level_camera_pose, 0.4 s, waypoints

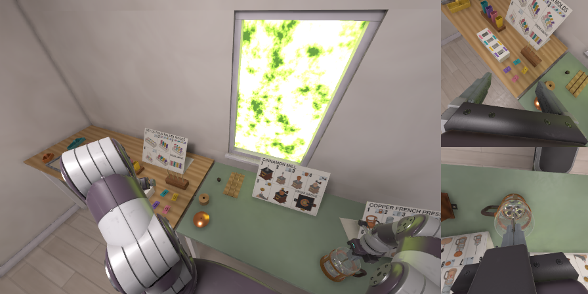R 578 817 219, -2 100 -1, -99 -1 13, 5. L -362 609 439, -21 79 57, 95 2 32, 94. Base. Camera 1872, 0 65 76, 100 0 0
R644704305498600499401499513005 L409652360479579557595502532094 B500500500

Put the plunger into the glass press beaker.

R644705305499600499401499512000 B501500500
